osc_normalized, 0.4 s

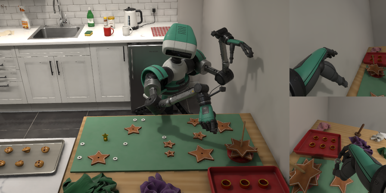R 696 -417 181, 37 21 -91, 49 -87 0, 8, tips 17 30 106, 18 64 107, 6 44 68, -10 41 60, -21 41 54. L 546 4 391, 51 -38 -77, -84 -6 -53, 96, tips 15 12 123, 21 -106 124, 4 -106 125, -12 -107 122, -28 -104 102. Base. Camera 1372 -1542 1093, -63 60 -49, 70 71 -3

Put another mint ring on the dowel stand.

[0.353, 0.443, 0.266, 0.005, 0.003, 0.329, 1.00, 0.007, 0.016, -0.003, 0.007, -0.009, -0.002, 0.000, 0.000, 0.000, 0.001, 0.005, -0.006, -0.006, 0.005, -0.010, 0.000, 0.000, 0.000, 0.000, 0.000, 0.000, -1.00, 0.000, 0.000, 0.000, 0.000, 0.000, 0.000, 0.000, 0.000, 0.000, 0.000, 0.000, 0.000, 0.000, 0.000, 0.000, 0.000, 0.000, 0.000]
